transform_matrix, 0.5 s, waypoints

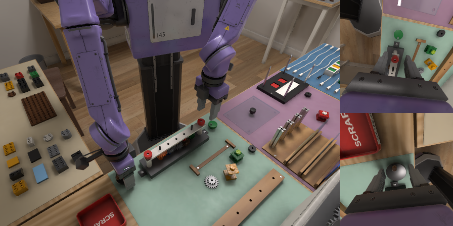R 489 -290 824, 0 0 -100, -94 -33 0, 64. L 399 17 920, 0 0 -100, 94 33 0, 46. Base. Camera 829 -254 1404, -67 22 -71, 31 95 0
right matrix: 0.329 -0.944 0.004 0.489 -0.944 -0.329 -0.004 -0.290 0.005 -0.002 -1.000 0.824; gripper: 0.064
left matrix: -0.328 0.945 0.001 0.399 0.945 0.328 0.000 0.017 0.000 0.001 -1.000 0.920; gripper: 0.046
base: 0.000 0.000 0.000

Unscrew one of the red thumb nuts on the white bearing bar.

right matrix: 0.329 -0.944 0.004 0.489 -0.944 -0.329 -0.003 -0.290 0.004 -0.002 -1.000 0.824
left matrix: -0.328 0.945 -0.004 0.419 0.945 0.328 0.000 -0.044 0.001 -0.004 -1.000 0.921; gripper: 0.024
